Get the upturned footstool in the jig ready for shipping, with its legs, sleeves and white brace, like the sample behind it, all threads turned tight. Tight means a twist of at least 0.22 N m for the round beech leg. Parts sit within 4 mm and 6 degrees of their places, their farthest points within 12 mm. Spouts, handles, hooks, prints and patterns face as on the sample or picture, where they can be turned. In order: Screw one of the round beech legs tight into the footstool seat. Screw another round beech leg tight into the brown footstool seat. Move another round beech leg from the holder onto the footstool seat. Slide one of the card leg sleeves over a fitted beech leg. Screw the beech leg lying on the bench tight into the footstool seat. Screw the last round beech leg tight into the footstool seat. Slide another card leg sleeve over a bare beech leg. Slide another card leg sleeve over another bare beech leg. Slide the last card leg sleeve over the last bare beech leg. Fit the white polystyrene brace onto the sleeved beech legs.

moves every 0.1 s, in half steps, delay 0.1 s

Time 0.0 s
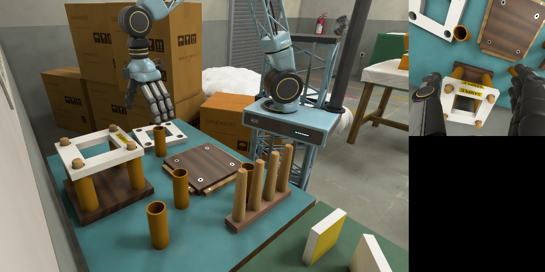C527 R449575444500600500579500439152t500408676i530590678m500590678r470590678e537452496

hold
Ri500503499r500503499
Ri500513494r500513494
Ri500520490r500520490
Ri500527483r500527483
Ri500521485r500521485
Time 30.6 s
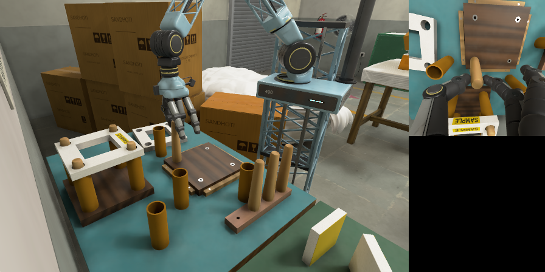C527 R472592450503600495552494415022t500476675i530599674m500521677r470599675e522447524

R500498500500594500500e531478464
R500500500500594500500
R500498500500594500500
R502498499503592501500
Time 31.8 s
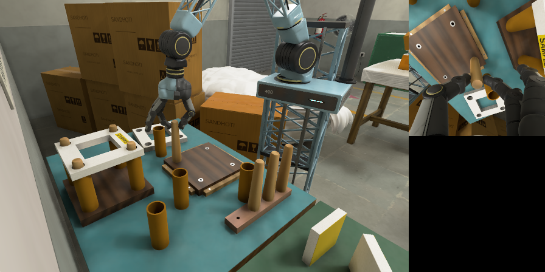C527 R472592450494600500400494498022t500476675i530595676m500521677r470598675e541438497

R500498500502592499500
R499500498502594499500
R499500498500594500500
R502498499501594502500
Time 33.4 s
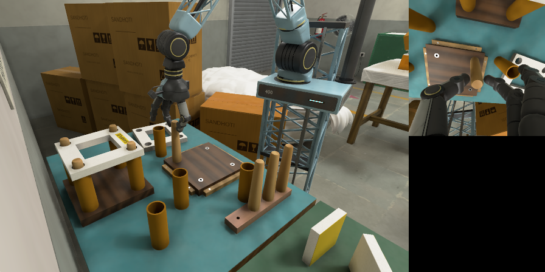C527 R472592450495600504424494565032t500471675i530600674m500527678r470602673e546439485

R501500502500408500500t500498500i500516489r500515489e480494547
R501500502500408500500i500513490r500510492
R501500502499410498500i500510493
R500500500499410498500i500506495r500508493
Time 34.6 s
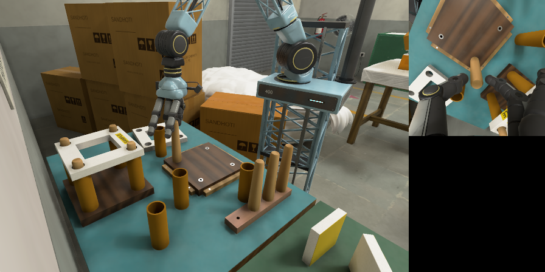C527 R472592451499600494479494402037t500469675i530625657m500529678r470625657e532441512

R499500498499408498500
R500500500499406498500e463526549
R498500501500404500500
R500500500500404500500
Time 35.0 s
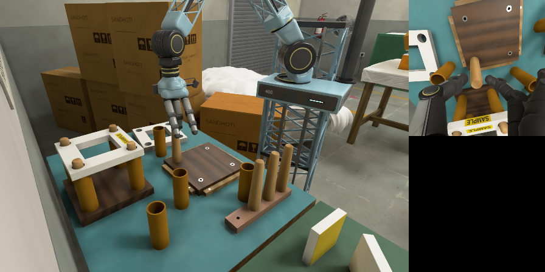C527 R472592451503600495548494413037t500469675i530625657m500529678r470625657e524445521

R501500497500402500500
R500502500499400498500
R500502500499400498500e461536538
R500500500500410500500t500502500m500498500
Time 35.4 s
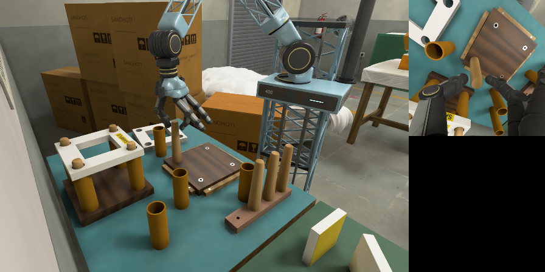C527 R472592450506600499597494478037t500469675i530625657m500529678r470625657e515453532

R500500500500432500500t500506500m500494500
R502500499500458500500t500509500m500491500
R500500500500482500500t500501500m500499500
Rt500503499i500497502m500495498r500498502
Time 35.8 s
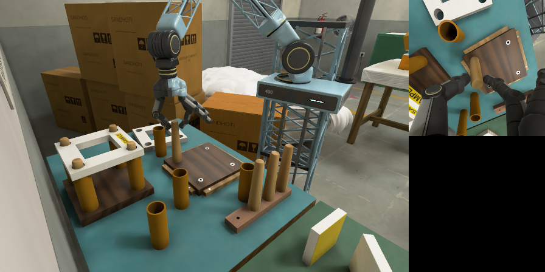C527 R472592451506600501599494514025t500474676i530625657m500523678r470625657e512456535

Rt500506498i500493506m500490497r500494505
Rt500509498i500492506m500486496r500493506
R500500500500510500500t500515495i500492506m500479492r500492506
R500502500500528500500t500524490i500492506m500466483r500492506
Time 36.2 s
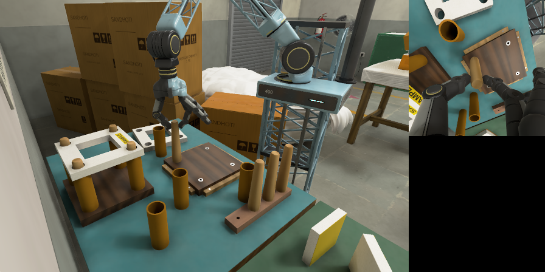C527 R472592451506600501599494513022t500475675i530617662m500521677r470619662e512457535

R500502500500550500500t500528487i500492505m500460478r500492506
R500502500500574500500t500528487i500492505m500459478r500492505e521480480
R502502499500582500500i500492505r500492505
R502500499500572500500i500493504r500492505
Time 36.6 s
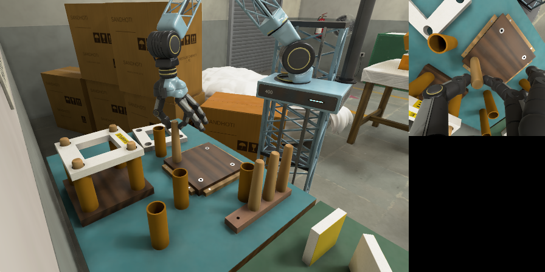C527 R472592451506600498595494470020t500477675i530608669m500520677r470609669e515453532

R500500500500550500500i500493504r500492505
R500500500500522500500i500493504r500493504
Ri500494503r500496502
Ri500494503r500498501
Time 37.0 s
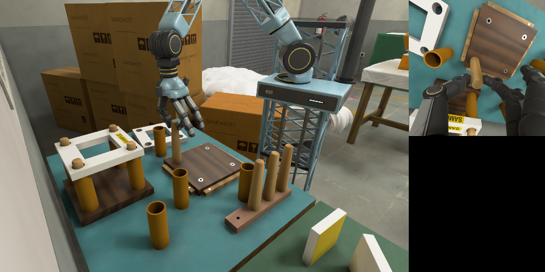C527 R472592451505600496582494443020t500477675i530599674m500520677r470600674e519450528

Rr500498501
R500502500500516500500
R502502499500550500500
R502502499500574500500
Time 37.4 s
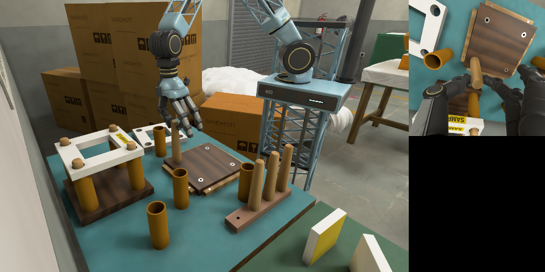C527 R472592451505600496572494430020t500477675i530595676m500520677r470598675e520448526

R502502499500582500500
R500500500500568500500e520482474
R500500500500536500500
hold
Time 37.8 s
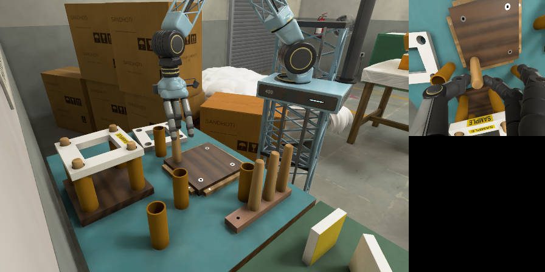C527 R472592451502600494534494406020t500477675i530595676m500520677r470598675e525445521

hold
R502502499500534500500
R502502499502568499500
R501502497503582501500
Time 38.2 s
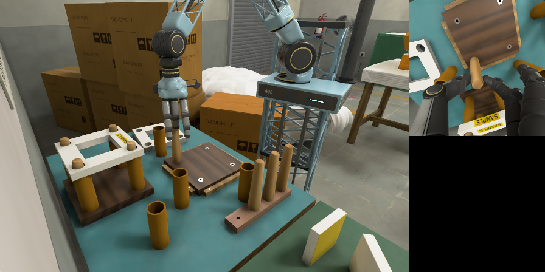C527 R472592451501600493516493401020t500477675i530595676m500520677r470598675e526444520

R500502500501578502500
R500500500500550500500
R500500500500518500500
hold
